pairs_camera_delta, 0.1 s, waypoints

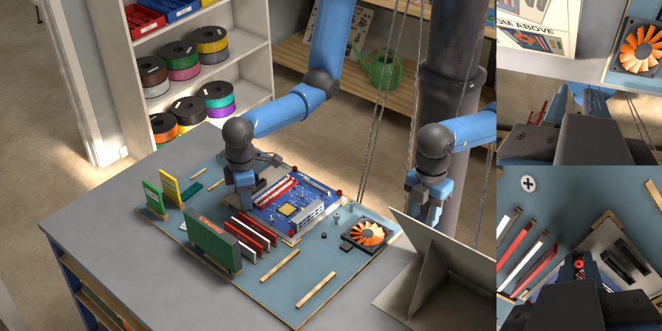R -6 95 1548, 9 78 63, -17 -61 78, 18. L 413 120 1397, 9 77 63, -71 -40 58, 38. Base. Camera 1088, -9 -77 -63

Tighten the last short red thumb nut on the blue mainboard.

R: position x=-15 y=+0 z=+2 rotation rx=+0.1 ry=-0.2 rz=-0.2 | L: position x=-1 y=+0 z=+0 rotation rx=+0.1 ry=+0.7 rz=+0.2 | base forward=+0 left=+0 turn_left=+0.1
